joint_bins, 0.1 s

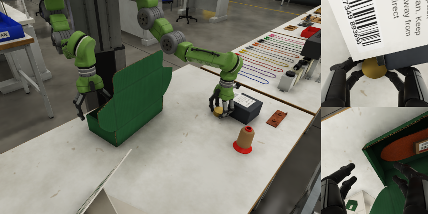R joints -3 -43 82 75 132 130 46, 436 -181 126, 17 -1 -99, 0 100 -1, 90, tips 18 -53 147, 18 53 147, -18 53 147, -18 -54 147. L joints 19 16 31 48 40 -118 -161, 556 366 16, 0 0 -100, 100 -3 0, 43, tips 19 30 147, 18 -30 147, -18 -28 146, -18 28 146. Torso joints 785. Base. Camera 1152 -300 663, -70 40 -60, 48 88 3

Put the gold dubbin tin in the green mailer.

128 128 128 128 128 128 128 184 128 128 128 128 128 128 128 128 128 128 128 128 127 123 136 131 134 118 135 58 128 128 128 128 128 128 128 128 128 128 128 128 128 128 128 128
